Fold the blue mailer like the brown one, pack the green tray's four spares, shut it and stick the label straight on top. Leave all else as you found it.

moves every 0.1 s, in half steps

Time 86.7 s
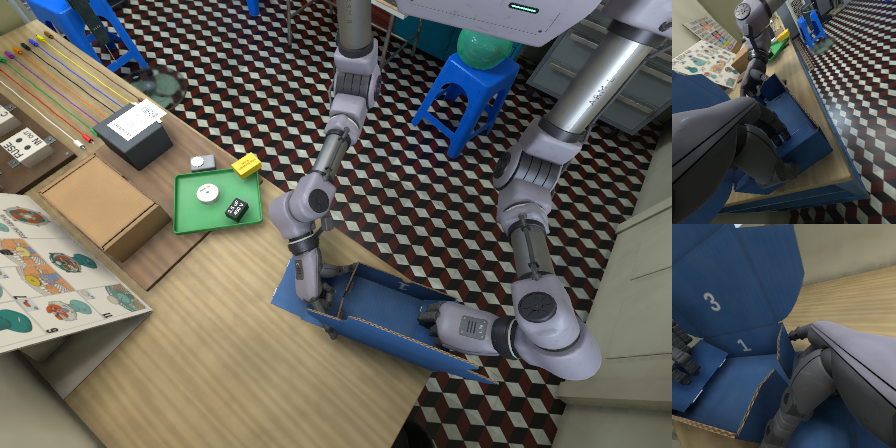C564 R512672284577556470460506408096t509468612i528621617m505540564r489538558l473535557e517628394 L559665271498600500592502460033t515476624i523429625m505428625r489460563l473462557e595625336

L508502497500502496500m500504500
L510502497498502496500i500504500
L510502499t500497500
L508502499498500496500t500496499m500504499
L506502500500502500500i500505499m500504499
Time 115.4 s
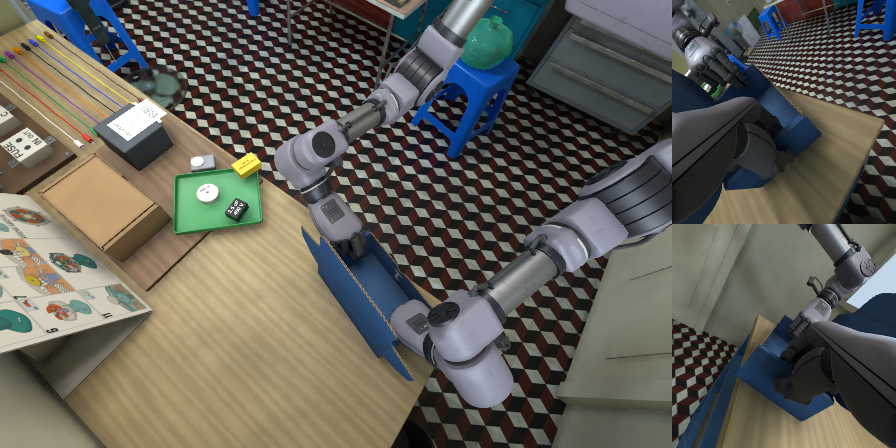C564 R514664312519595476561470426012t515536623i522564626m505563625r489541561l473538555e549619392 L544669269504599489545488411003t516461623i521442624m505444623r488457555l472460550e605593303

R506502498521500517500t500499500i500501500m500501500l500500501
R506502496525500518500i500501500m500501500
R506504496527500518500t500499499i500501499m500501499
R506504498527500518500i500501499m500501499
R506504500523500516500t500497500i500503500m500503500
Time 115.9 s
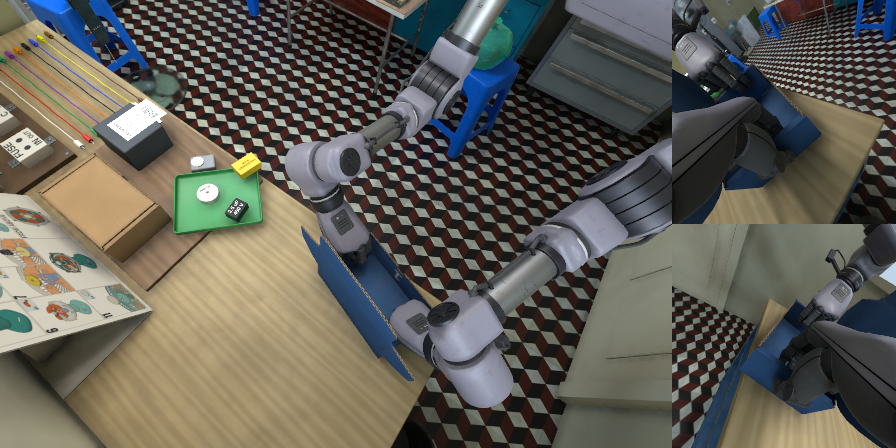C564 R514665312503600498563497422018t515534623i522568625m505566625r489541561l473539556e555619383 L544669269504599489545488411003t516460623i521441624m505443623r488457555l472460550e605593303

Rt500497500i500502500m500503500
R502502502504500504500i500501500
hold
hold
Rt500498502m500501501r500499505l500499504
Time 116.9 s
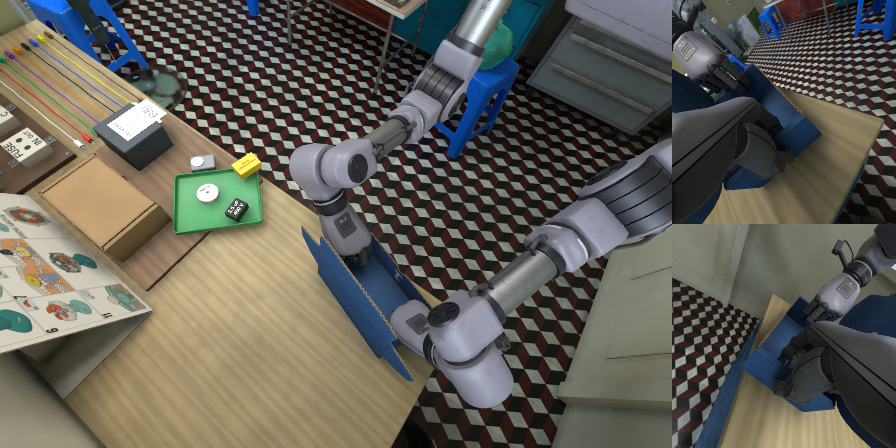C564 R514665312500600502563501422023t515533625i523571626m505571625r489540566l473538560e557619380 L544669269504599488545488411003t516461623i521442624m505444623r488457555l472460550e605593303

Rt500505499
Rt500504500
Rt500504500
Rt501511496i499492498m500494498r500500499l500500499
Rt503527487i499483495m500486495r500500497l500500498
Rt506539476i498475491m500480491l500500497
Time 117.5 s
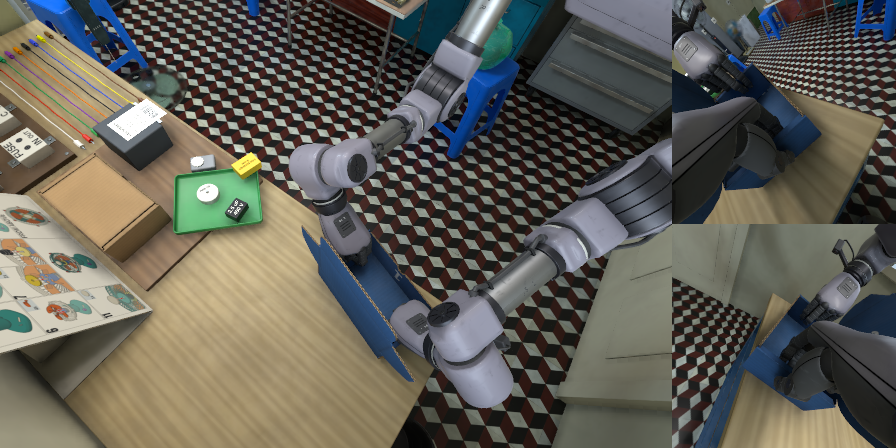C564 R514665312500600502563502422013t515539623i522567625m505567624r489540564l473538558e557619380 L544669269504599488545488411003t516461623i521442624m505444623r488457555l472460550e605593302

R504502500t506537477i498478492m500483493r500500497
Rt506537478m500482493r500500497l500500498
Rl500500498
Rr500500497l500500498
R504502500498498496500t507537477r500501497l500500498
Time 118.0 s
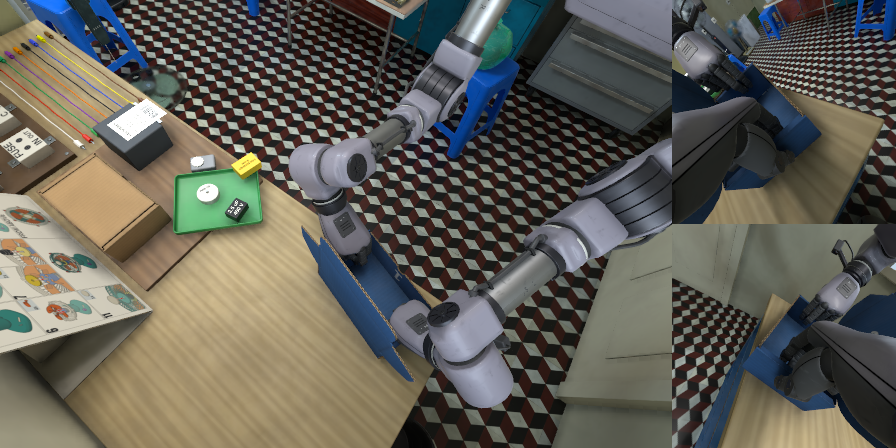C564 R514665312500600501563501422012t514539623i522566624m505566624r489540560l473538555e557619380 L544669269504599488545488411003t516461623i521442624m505444623r488457555l472460550e605593302

R502500502487498489500
R502498504477500484500r500501498l500501498
R502496504473500482500
R502496504477500484500
R502498502485500489500t506535479i498479492r500501499l500501498
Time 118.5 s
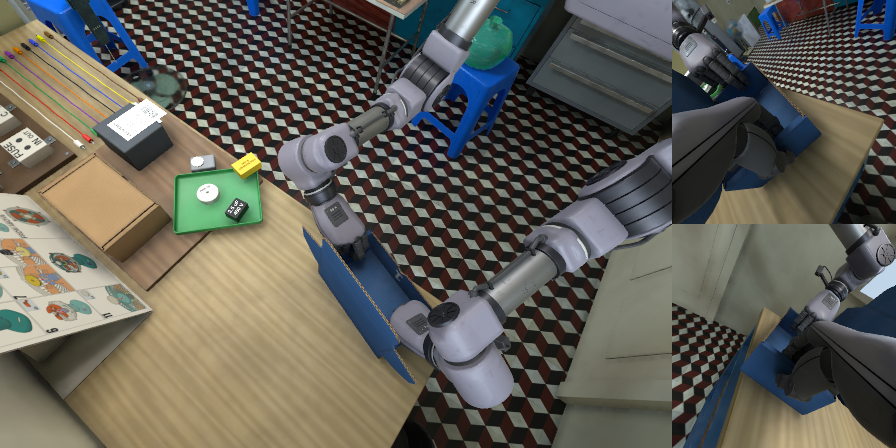C564 R514664313512598485562481424008t515542622i522566624m505565624r488541557l473538553e551620388 L544669269504599488545488411003t516461623i521442624m505444623r488457555l472460550e605593302

hold
hold
Rt507531481i499482493r500501499l500501499
R506504496502500500500t506526485i499486495m500489495
R506508496506500504500t505520490i499489497m500493497
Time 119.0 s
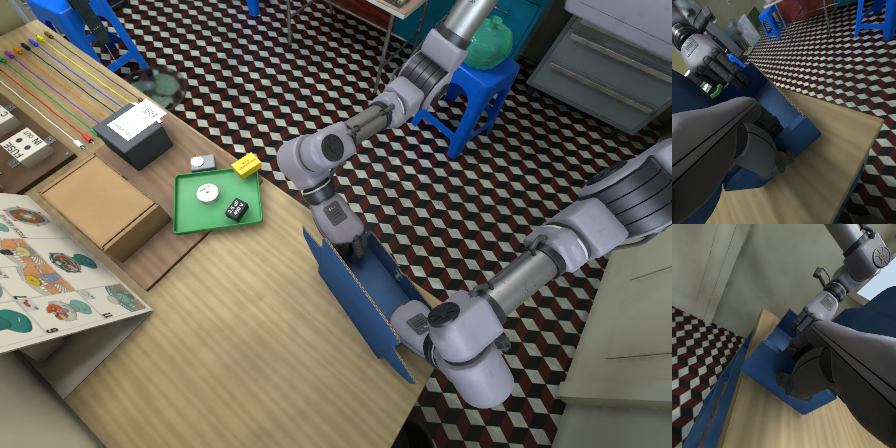C564 R514665313513598484562479424004t514544621i522563624m505562623r488543556l472540550e551620389 L544669269504599488545488411003t516461623i521442624m505444623r488457555l472460550e605593302

R506512496511500509500t504516493i499491498m500495498
R506516496513500511500t503513495i500493498m500497498
R506516496513500511500t503511495i500494498m500498498
R506520498515500509500t502510496i500495498m500499499
R508522499515500509500t501508497i500495499m500499500
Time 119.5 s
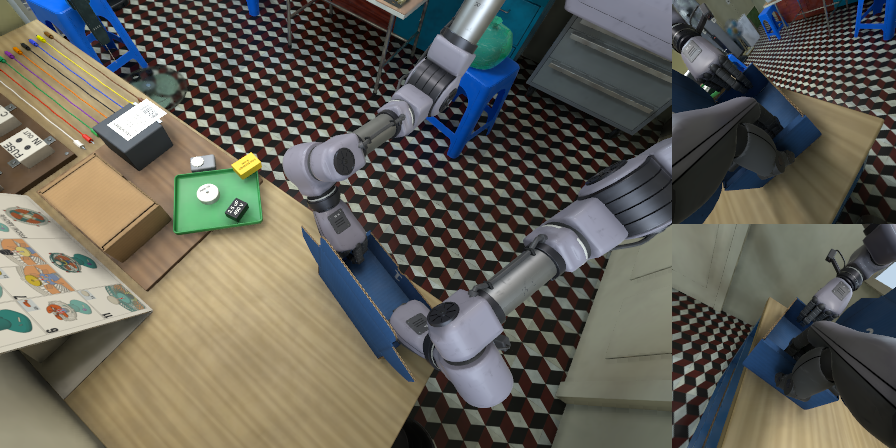C564 R513667313505600493563491423005t516543621i522563624m505563623r488543555l472540550e554619384 L544669269504599488545488411003t516461623i521442624m505444623r488457555l472460550e605593302

R508524501515500511500t500507497i500496499
R508526501513500509500t500507497m500499500
R506524504510500503500t501510497m500498500
R506522506
Rt501510497
hold
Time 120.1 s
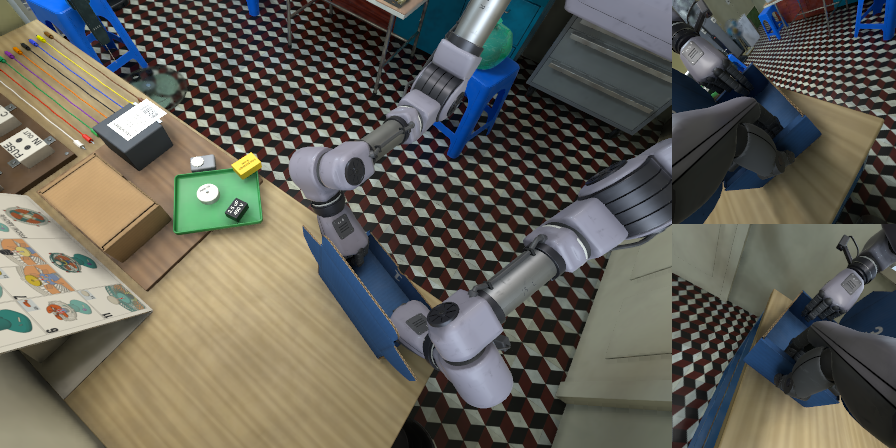C564 R513668312498600499564501423006t516542623i522563624m505562623r488543554l472540550e557619381 L544669269504599488545488411003t516461623i521442624m505444623r488457555l472460550e605593302

hold
R509516507t502520490i499491497m500494497r500500503l500500501 L510502505t502479491i499510496m500509496
R509512507t504533480i499484494m500487494 L512488505t500501500i500501500m500501500
R506508506t505535478i499482493m500486493 L510486503i500499500m500500499
R506504504t506535478i498481493m500485493r500500502 Lm500499500
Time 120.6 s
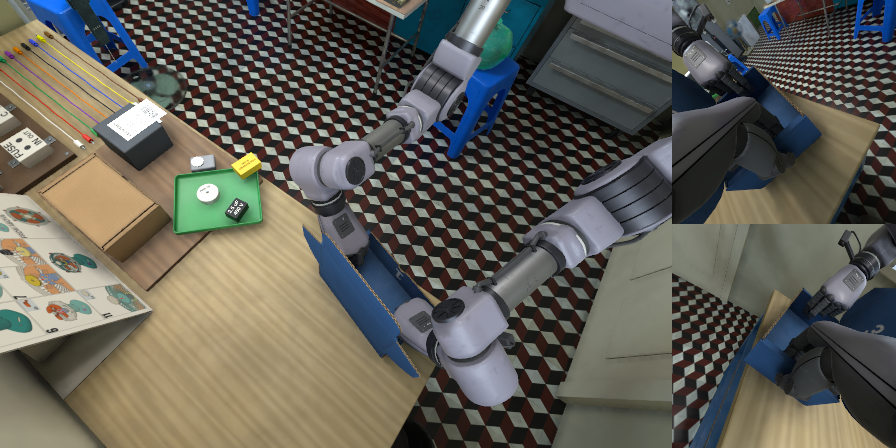C564 R513668313498600500563501423004t515544622i522562624m505562623r488543555l472540551e557619381 L545667269505599488545487411007t516463623i522439625m505442623r488457555l472460550e606595304

Rr500500501 L502496498t500500499
L502492500t500501500i500500499m500499500
Ri498480492 L500470502t500505500i500496500m500496500
L500446502t499512501i501490500m500489500r500502505l500501504
L500430500t499514501i501486500m500486501r500501506l501502506
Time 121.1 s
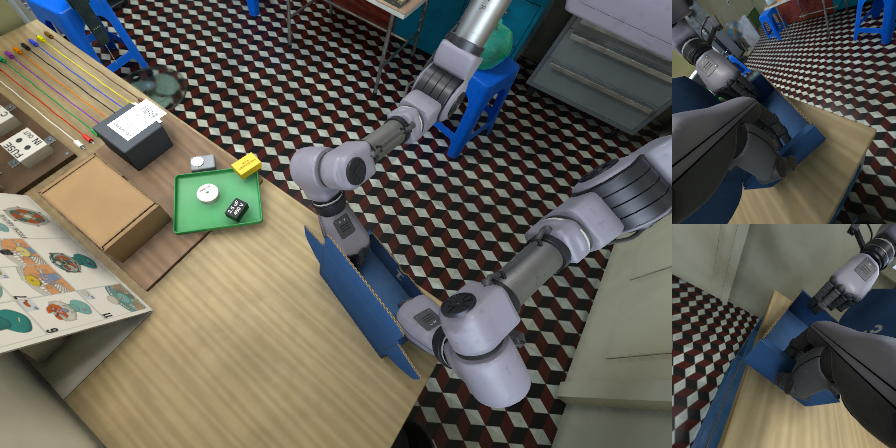C564 R514668312499600500563501423003t515544622i522562624m505561623r488544555l472540551e557619381 L545661269505599488545487411017t516468623i522435625m505437623r488458556l472460551e606597306

L500434500t499514501i501487500m500486501r500500507l501502506
L502460502t500510501m500491502r500501506l500501505
Li500497501m500496501
Lt500503500i500500501r500502503l500500502
hold
Li500501500
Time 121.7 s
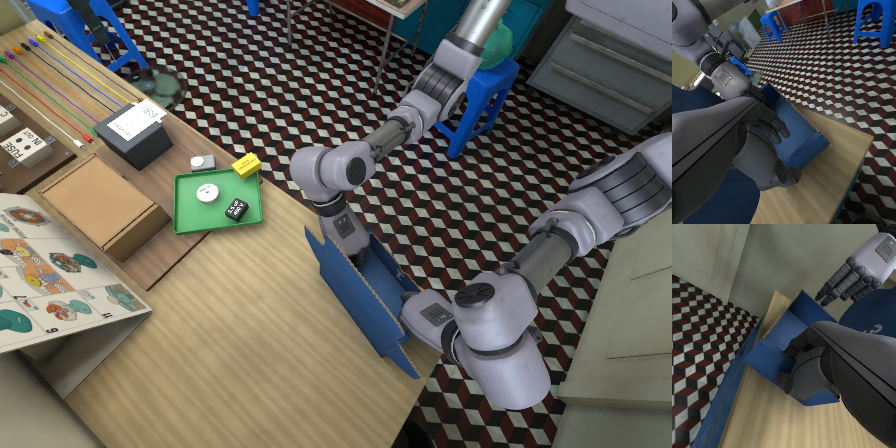C564 R514668312499600500563501423003t515544622i522562624m505561623r488544555l472540551e557619381 L546652269505599488545487411045t515483624i523422626m505423625r489460565l473462559e606597308

hold
B500497505
B500487518
R500504504 B500474536
B500462552
B500456561
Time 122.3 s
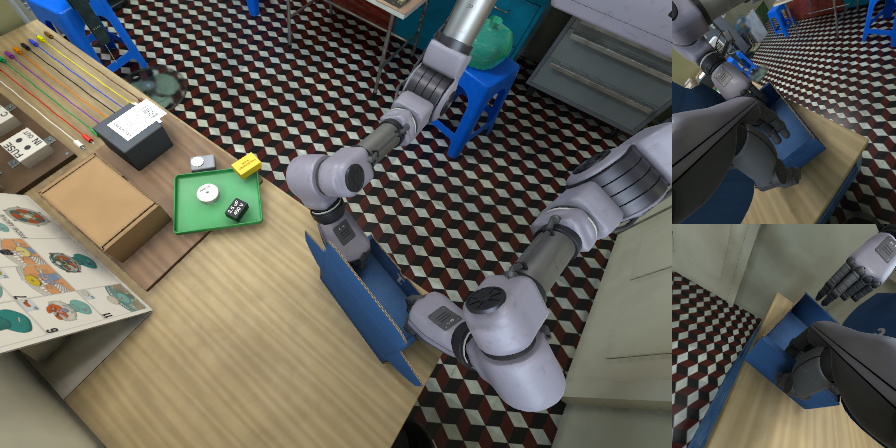C564 R514668310499600501568501427003t516544622i522562624m505561623r488543555l472540551e550619380 L548652268506599489551487415045t515483624i523423626m505423625r489460566l473462559e606597312

B500454563
B500460556
B500471541
B500484524
hold
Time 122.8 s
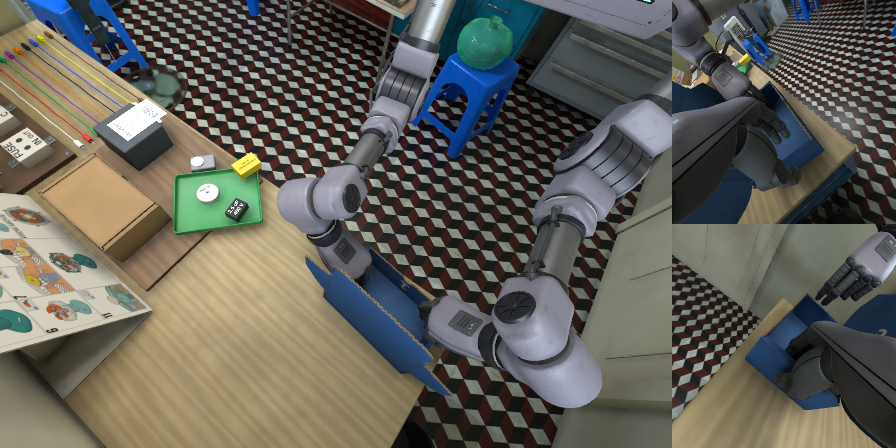C564 R513668301499600501581501442003t516544622i522562624m505561623r488543556l472540551e538619378 L556652267508599490566487426045t515483624i523423626m505423625r489460566l473462559e604597320

hold
hold
hold
L500500500
hold
hold
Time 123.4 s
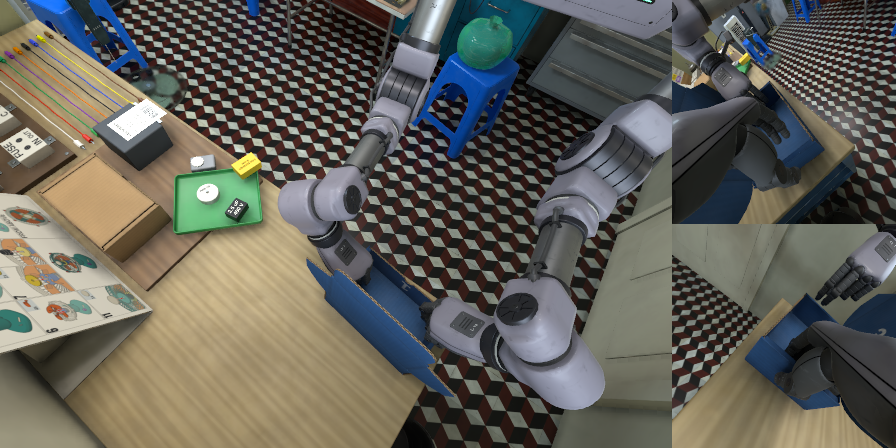C564 R514668301499600501581501442003t516544622i522562624m505561623r488543556l472540551e538619378 L556652267508599490566487426045t515483624i523423626m505423625r489460566l473462559e604597320

R498500502 L504500502500498500500
R477500512500498500500 L523492506502486504500
R456500523500496500500 L543486511503476510500
R442500532500496500500 L555484514503470512500
R440500532500496500500 L557484516505468512500
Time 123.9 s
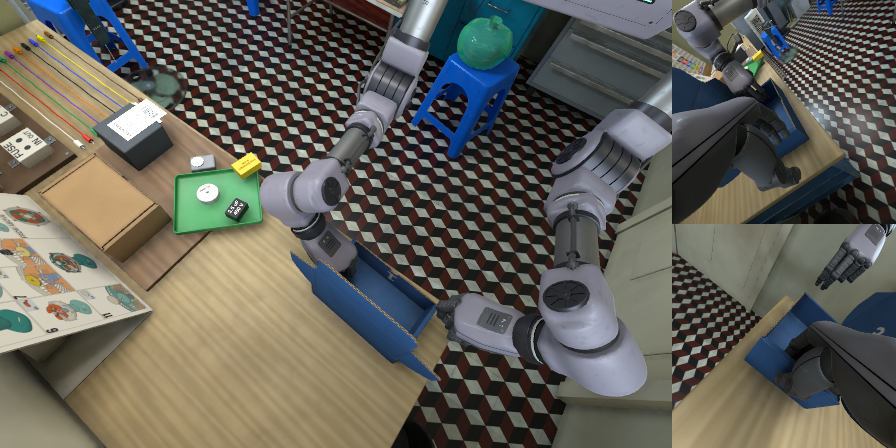C564 R505668306499600501583501444003t516544622i522562624m505561623r488543556l472540551e531618380 L565649269503600493579493439045t515483624i523423626m505423625r489460566l473462559e611606326

R442500530500496500500 L557484516505466512500
R444500530500496500500 L557484514505468512500
R442500530500496500500 L557482516505468512500
R442502530500496500500 L555482516505468512500
R440500530500496500500 L555484516505468512500
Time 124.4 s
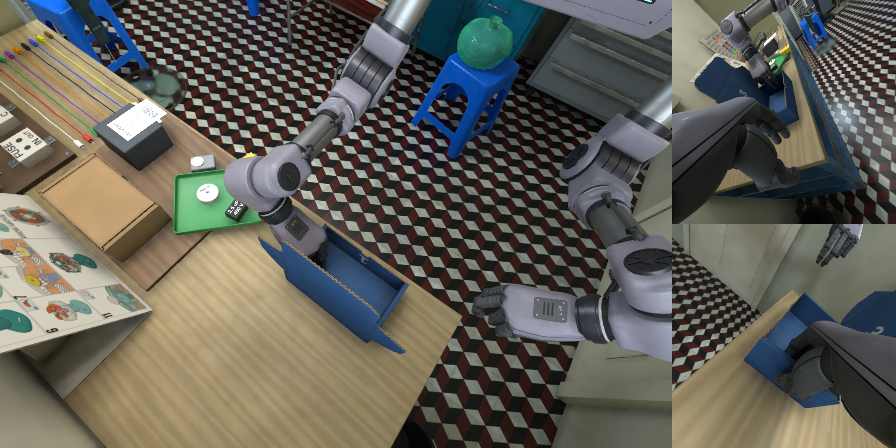C564 R490668313499600500585501447003t516543622i522562624m505561623r488544556l472540551e519615385 L579644273494600496593504464045t515483624i523423625m505423625r489460566l473462559e626619335

R444500532502496500500 L555484514505468512500
R444502530502496500500 L557484516505468512500
R448502528500496500500 L555482514505468512500
R465500518 L555484516505468512500
L555484516505468512500
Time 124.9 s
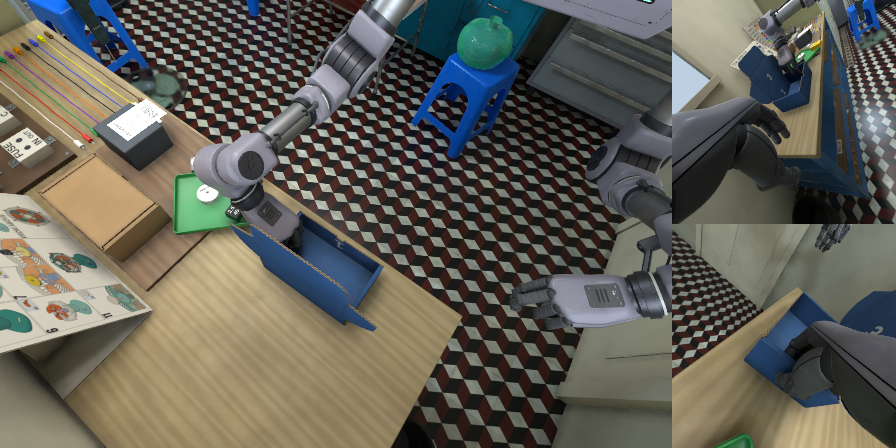C564 R478668320499600500586501450003t516543622i522562624m505561623r488544556l472540551e510611387 L593639277485599497599515494045t515483624i523423625m505423625r489460566l473462559e648626342

L557484516505468512500
L557482514503468514500
R500502500 L557484516503468514500
L551486514505470512500
L531490510
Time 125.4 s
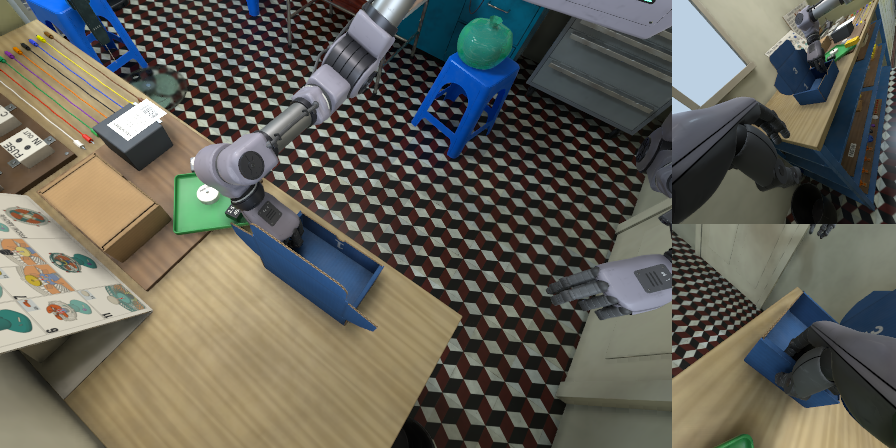C564 R478668320499600500586501450003t516543622i522562624m505561623r488544556l472540551e510611387 L607635281475597495594525521045t515483624i523423625m505423625r489460566l473462559e678625351

L510496503500494502500
hold
hold
R500498500t505527485i499484494m500489495
R500494500t502510496i500495498m500496498
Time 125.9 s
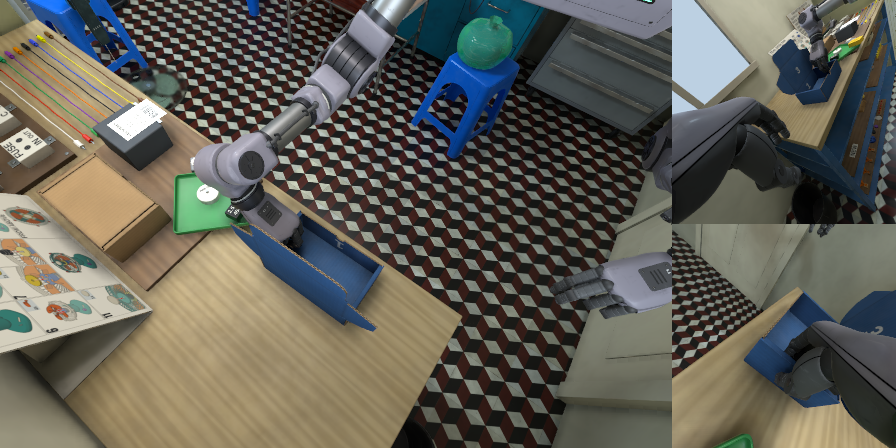C564 R478668320499600500586501450004t516543622i522562624m505561623r488544556l472540551e510611387 L607635281475597494594526522045t515483624i523423625m505423625r489460566l473462559e681624352

Rt500499500i500501500m500501500
R500496500
hold
R500490500t500500499i500501500m500501500
R500460500t500498500i500503500m500503500
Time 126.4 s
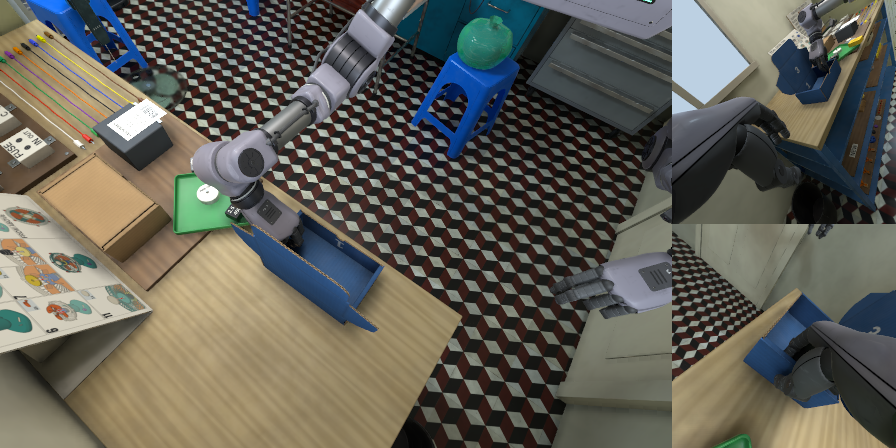C564 R478666320499600501586501450008t516541623i522564625m505563623r488543556l472540551e510611387 L607635281475597494594526522045t515483624i523423625m505423625r489460566l473462559e681624352

R496428502t499490500i501508500m500508500r500499503l500499502
R475424516498502502500t499481501i501511500m500512501r500498506l500498505
R450438534496506502500t499480502i501512501m500513502r500497507l501498506
R438466562492512505500t500483501i501512500m500513501r500498506l500499505
R440486586490516507500t500487501i501511501m500512501r500499504l500499503
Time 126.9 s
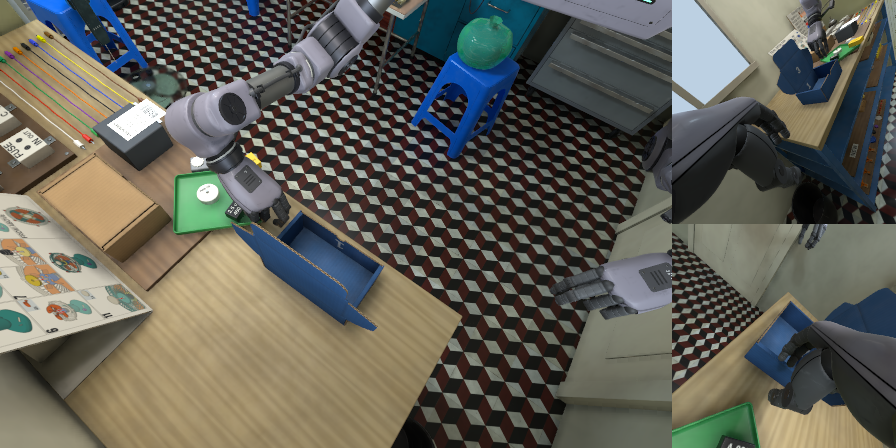C564 R470651326496600498584502446044t515520624i523579625m505579625r489540563l473538557e502608398 L607635281475597494594526522045t515483624i523423625m505423625r489460566l473462559e681624352

R449500602490518507500i501507500m500507500r500500503l500500502
R455502607488518507500i500502500
R459500605488518507500i500499500m500499500l500500501
R459500609488518507500i500498500m500498500
R459500607488516507500i500498500m500497500
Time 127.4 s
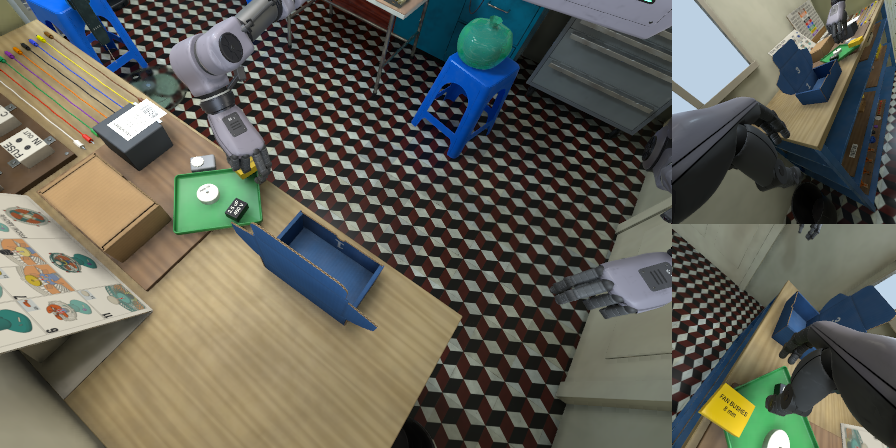C564 R457651356488599489573501432058t515512625i524584625m505584625r489540566l473538559e490593437 L607635281475597494594526522045t515483624i523423625m505423625r489460566l473462559e681624352

R461500597488516505500i500498500
R474498560
R490498523498504502500
hold
R502502498500500500500
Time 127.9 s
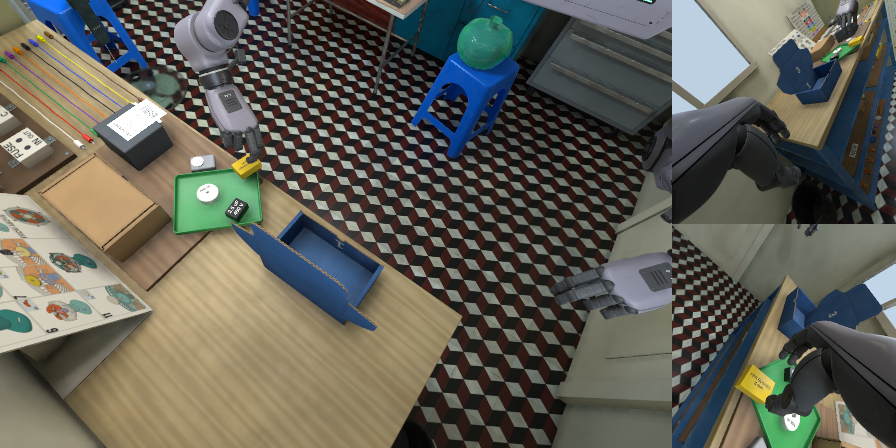C564 R453651367485598486569500427056t515512625i524583625m505583625r489540566l473538560e483572451 L608635281475597494594526522045t515483624i523423625m505423625r489460566l473462559e681624352

hold
hold
R500522500
R502544502
R504554502
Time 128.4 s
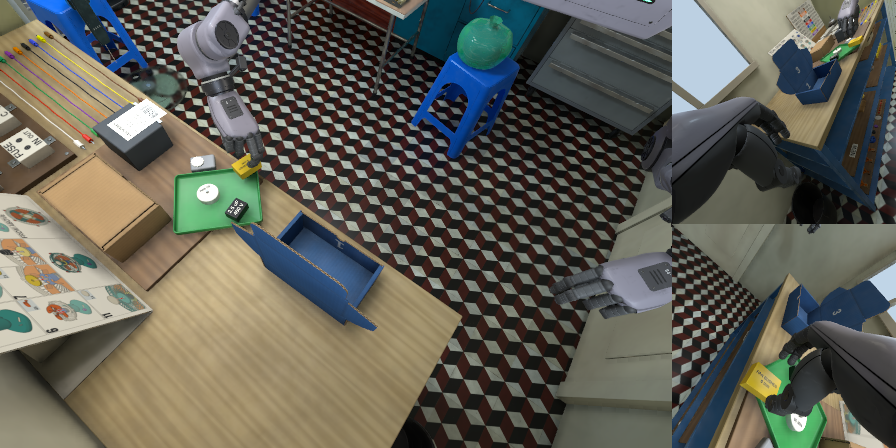C564 R453656367485598486569500428056t515512625i524583625m505583625r489540566l473538560e486578450 L607635281475597494594526522045t515483624i523423625m505423625r489460566l473462559e681624352

R502550500
R500538500
R500530500
R500526500
R500526500
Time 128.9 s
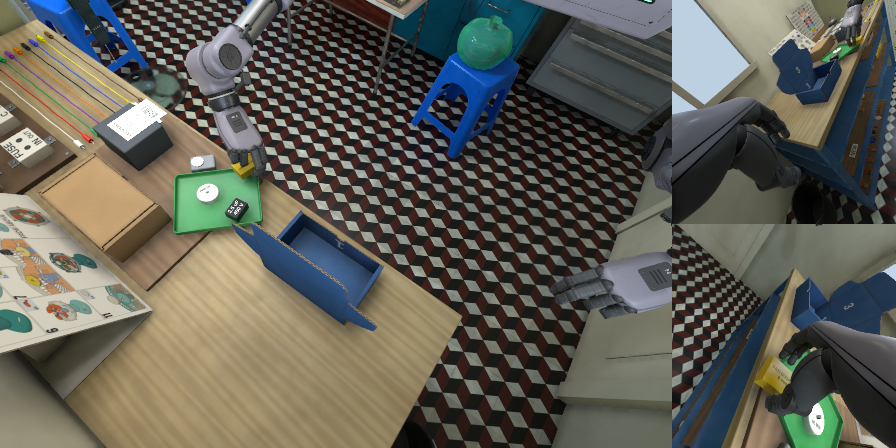C564 R453666367485598486569500428056t515512625i524583625m505583625r489540566l473538560e491590446 L607635281475597494594526522045t515483624i523423625m505423625r489460566l473462559e681624352

hold
R500506500
hold
R500500500500498500500
hold
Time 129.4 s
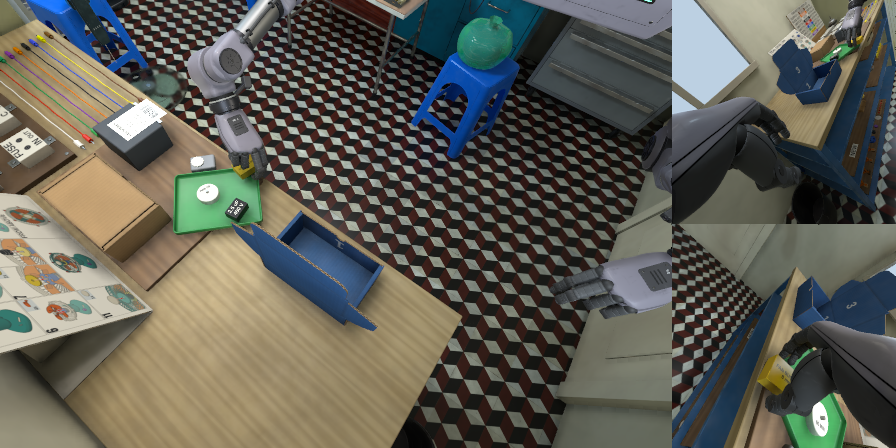C564 R453667367485598486569500428056t515512625i524583625m505583625r489540566l473538560e492592445 L607635281475597494594526522045t515483624i523423625m505423625r489460566l473462559e681624352

hold
Rt500501500i500498500m500498500
Rt500504500i500495500m500495500
hold
Rt500504500i500495500m500495500
Rt500504500i500495500m500495500
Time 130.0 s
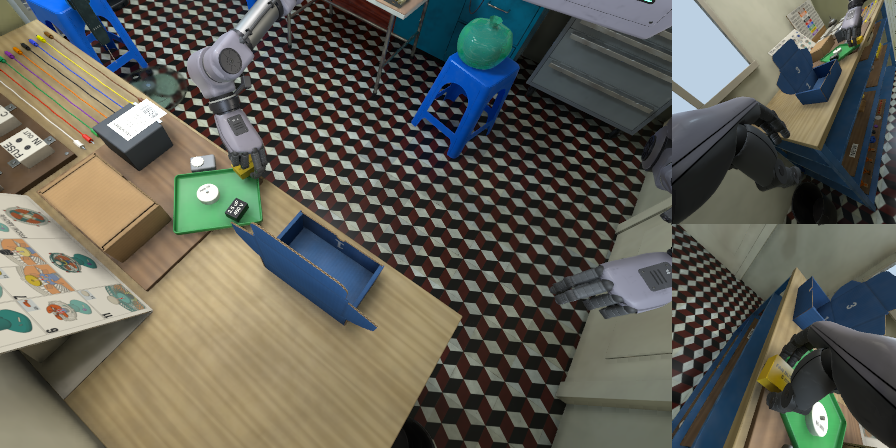C564 R453667367485598486569500428047t515515625i523578625m505578625r489540566l473538560e492592445 L607635281475597494594526522045t515483624i523423625m505423625r489460566l473462559e681624352

Rt500504500i500495500m500495500
Rt500504500i499495500m500495500
Rt500504500i499495500m500495500
Rt500505500i499495500m500495500
Rt500501500i500499500m500499500
Rt501507499i500498499m500498499r500500499l500500499
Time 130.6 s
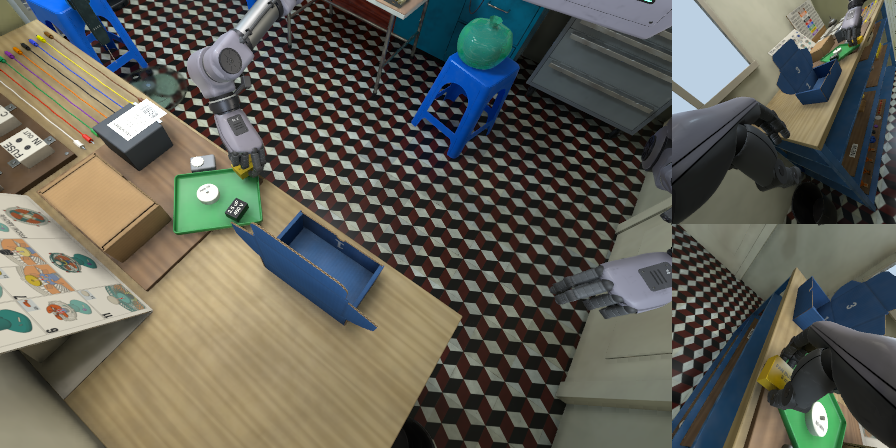C564 R453667367485598486569500428038t515518625i523571626m505571626r489540566l473538560e492592445 L607635281475597494594526522045t515483624i523423625m505423625r489460566l473462559e681624352

Rt501512497i500496498m500496498r500500497l500500497
Rt501514497i500494498m500495498
Ri499493499m500494498r500500497
Rt501513498i499492499m500493498r500500497l500500498
Rl500500498
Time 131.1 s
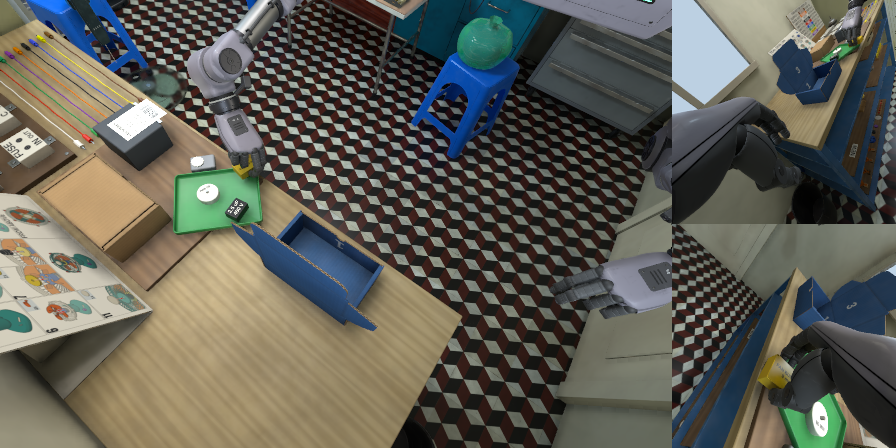C564 R453667367485598486569500428035t515521624i523571625m505571625r489540561l473538556e492592445 L607635281475597494594526522045t515483624i523423625m505423625r489460566l473462559e681624352

Rr500500497l500500498
R500494500r500501497l500500498
R500462500
R500430498r500501497l500501498
R503416486
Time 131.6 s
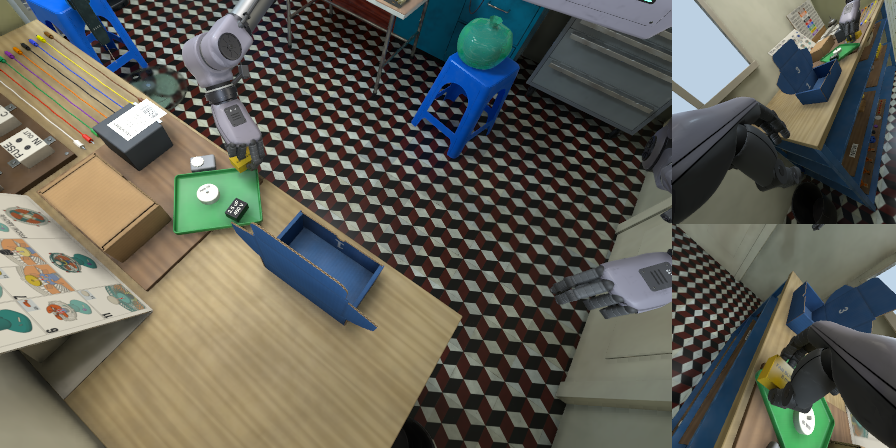C564 R453658367485598486569500428035t515520624i523570625m505570625r488542557l473538553e489585448 L607635281475597494594526522045t515483624i523423625m505423625r489460566l473462559e681624352

R514422465500498500500
R528454438500494498500r500501499l500501499
R536482413500490498500
R541500401500490500500
R541504397500492500500r500501500l500501499
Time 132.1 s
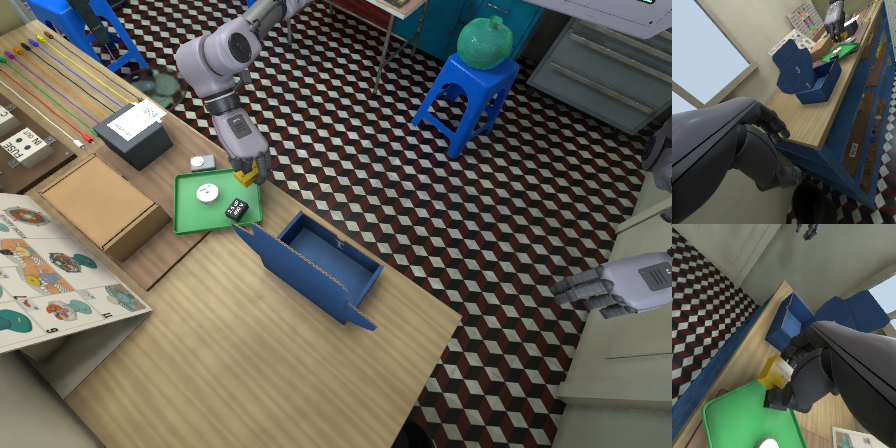C564 R461649347486598485574500433035t515520624i523570625m505570625r488543556l472539552e490594438 L608635281475597494594525522045t515483624i523423625m505423625r489460566l473462559e680624352

R541506397500492500500
R543506399500490500500
R547504404498490502500
R556504408500492502500
R564506415500494500500
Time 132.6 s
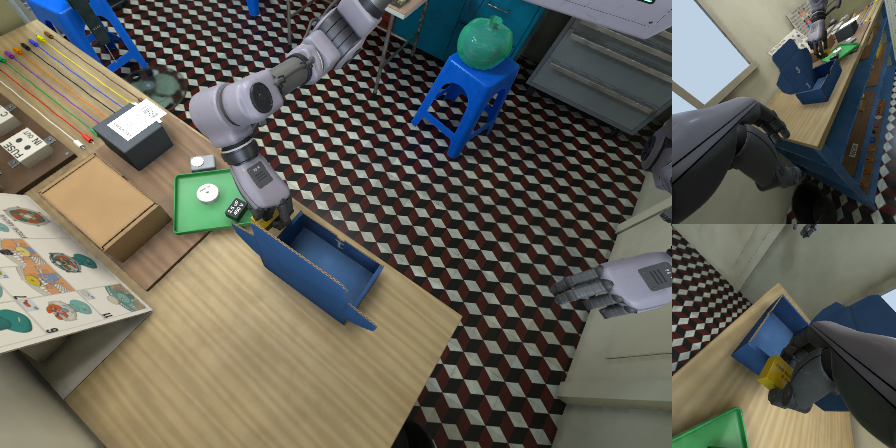C564 R472651324487598484579500438035t515520624i523570625m505570625r488543556l472540551e504612408 L607635281475597494594525522045t515483624i523423625m505423625r489460566l473462559e680624352

R571506421500494500500
R571510425500494500500
R563518431498494502500
R543538451496496502500
R520558473496498502500
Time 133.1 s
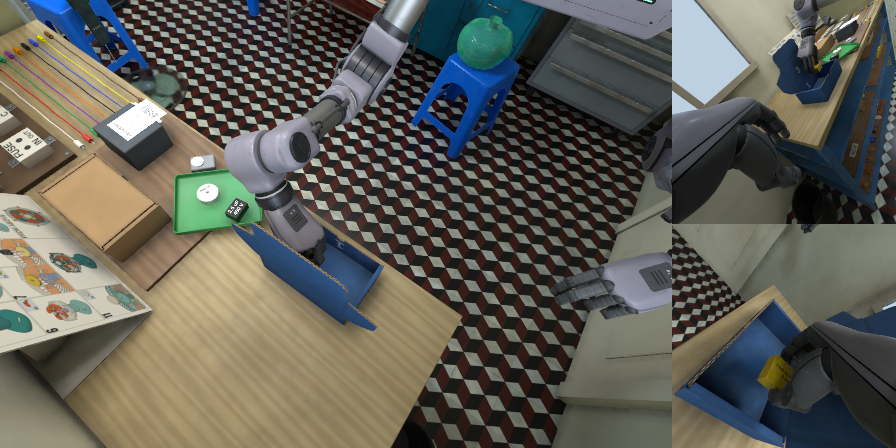C564 R488657305487598482582500442035t515520624i523570625m505570625r488543556l472540551e519617389 L608635281475597494594525522045t515483624i523423625m505423625r489460566l473462559e680624352

R501570490496500504500
R496566494494500504500
R498550496
R500532500
R500522500
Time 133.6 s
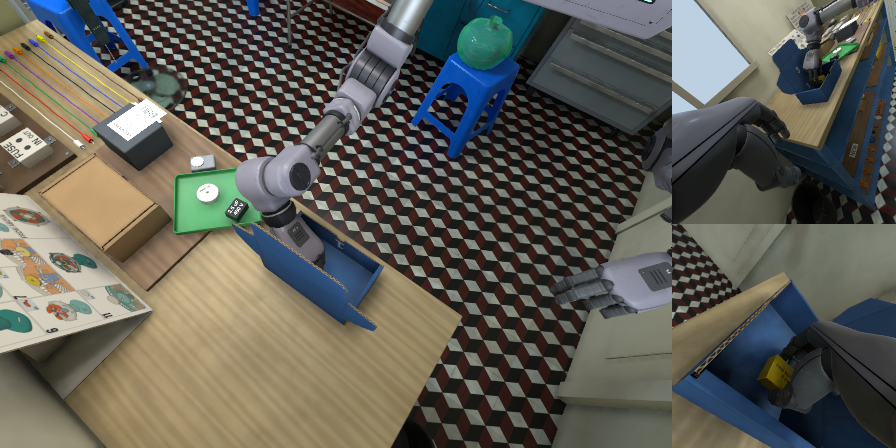C564 R488670303486597479582500443035t515520624i523570625m505570625r488543556l472540551e522618388 L607635281475597494594526522045t515483624i523423625m505423625r489460566l473462559e681624352

R498518500
R500510500
hold
hold
hold
Rt500507499i500497499m500497499
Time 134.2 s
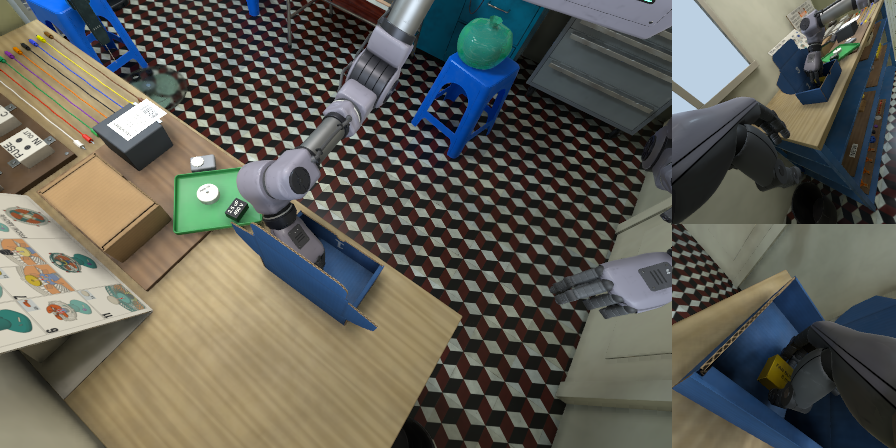C564 R488672304485597479582500443035t515520624i523570625m505570625r488543556l472540551e523618387 L607635281475597494594526522045t515483624i523423625m505423625r489460566l473462559e681624352

Rt499500500i500499500m500499500
Rt500499500i500501500m500501500
hold
Rt501500500i500501500m500501500
Rt500499500i500501500m500501500
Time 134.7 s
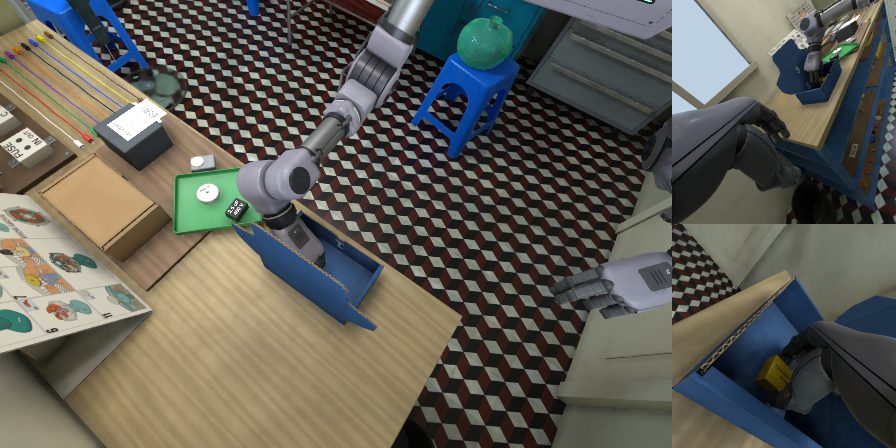C564 R488672304485597479582500443039t515518625i523572625m505572625r488543556l472540551e523618387 L607635281475597494594526522045t515483624i523423625m505423625r489460566l473462559e681624352

Rt500496500i501505500m500505500
Rt500493500i501508500m500508500r500498504l500499504
Rt500495500r500499505
Rt500498500r500499505l500499504
Rm500502500r500499505l500499504
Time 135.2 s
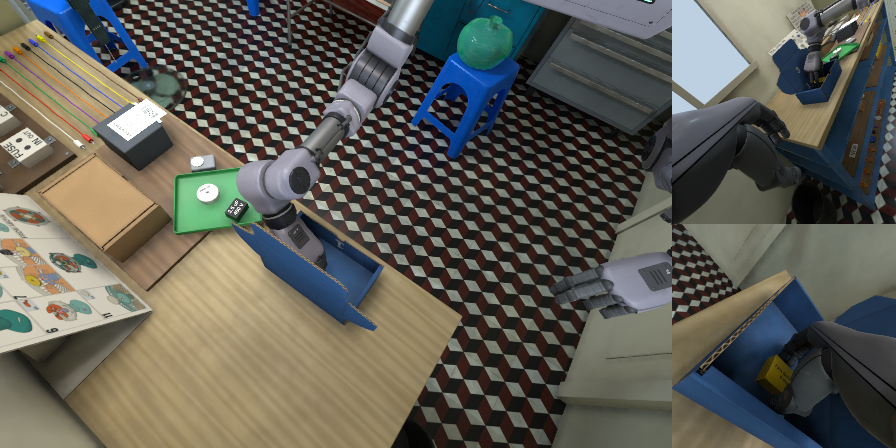C564 R488672304485597479582500443053t515512625i523580625m505580625r488542561l473539555e523618387 L607635281475597494594526522045t515483624i523423625m505423625r489460566l473462559e681624352

Rr500499505l500499504
Rr500499504
R500498500l500499502
R500478500r500499501
R498444500
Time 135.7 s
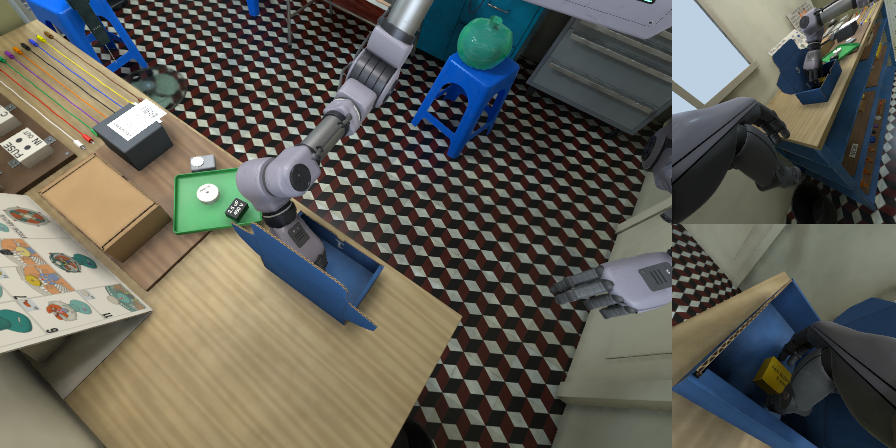C564 R488669304485597479582500443053t515513625i523580625m505581625r489540566l473537559e523618388 L607635281475597494594526522045t515483624i523423625m505423625r489460566l473462559e681624352

R498418504502502500500
R499406512506504496500
R490424525508512493500
R473456538506526496500
R461484545502534498500
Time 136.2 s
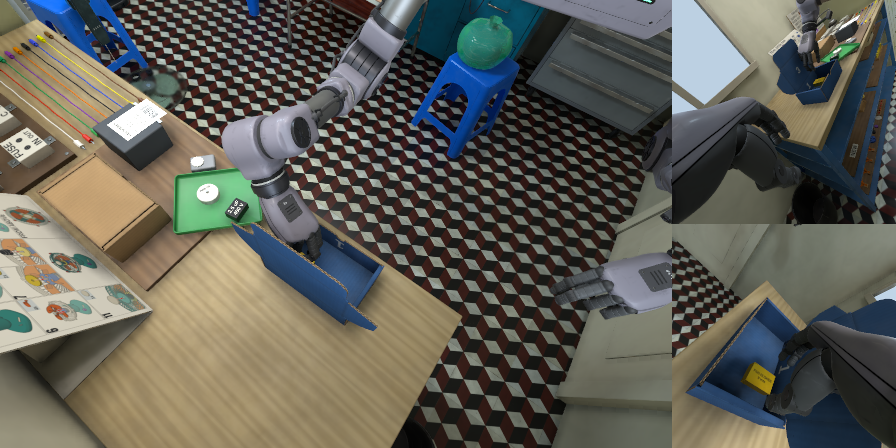C564 R484651310486598485574500432053t515513625i523580625m505581625r489540566l473537559e518618393 L607635281475597494594526522045t515483624i523423625m505423625r489460566l473462559e681624352

R457496549500536498500
R457498545500536500500
R455498543500536500500
R457500543500536500500
R459500541500536500500
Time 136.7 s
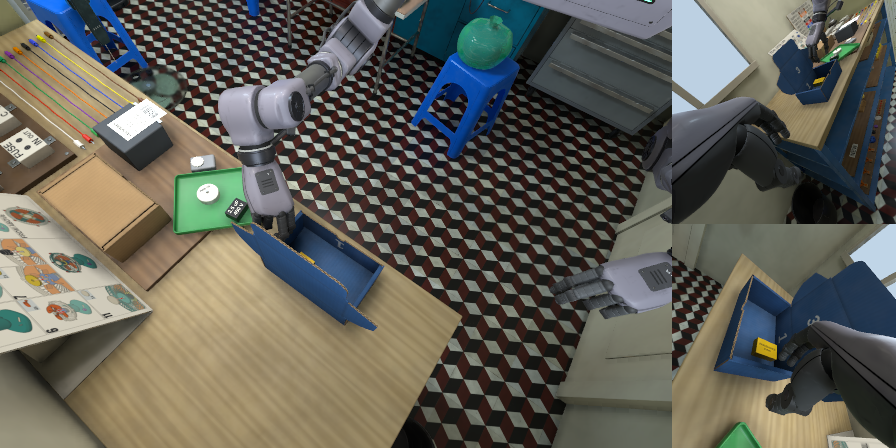C564 R474651321482598489551500414053t515513625i523580625m505581625r489540566l473537559e512617411 L607635281475597494594526522045t515483624i523423625m505423625r489460566l473462559e681624352

R461500541500538500500
R462500537500536500500
R462502535500536500500
R464502533500536502500
R464502533500536502500
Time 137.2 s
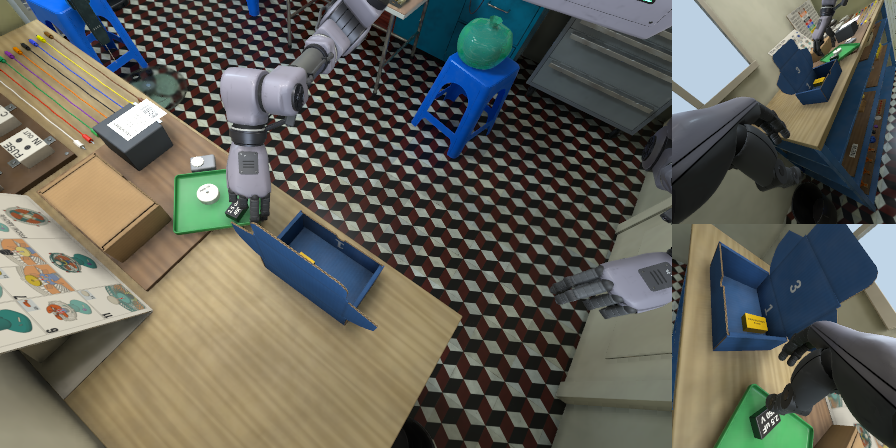C564 R463651331480598497516500401053t515513625i523580625m505581625r489540566l473537559e508614424 L607635281475597494594526522045t515483624i523423625m505423625r489460566l473462559e681624352

R466502532500536502500
R466502530500536500500
R466504530500536500500
R466504530500536502500
R466504530500536502500
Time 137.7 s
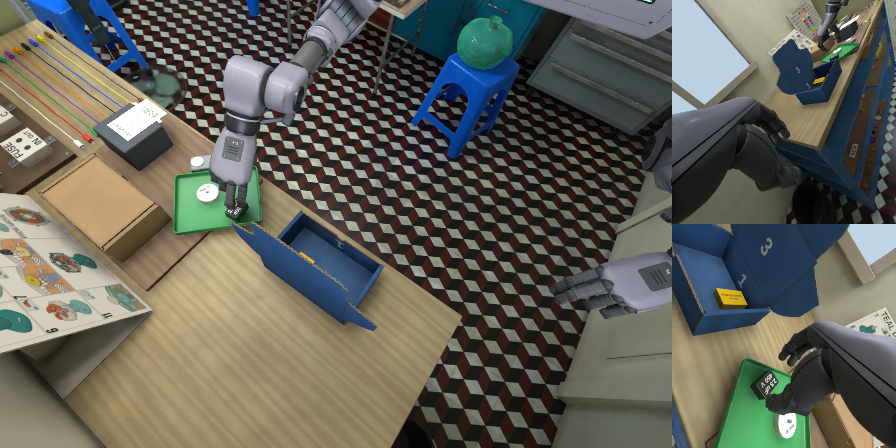C564 R454652340479598503484500401053t515513625i523580625m505581625r489540566l473537559e508612431 L607635281475597494594526522045t515483624i523423625m505423625r489460566l473462559e681624352

R466504532500536500500
R464502533500536500500
R464502531500536500500
R466504530500538502500
R468504530500536502500
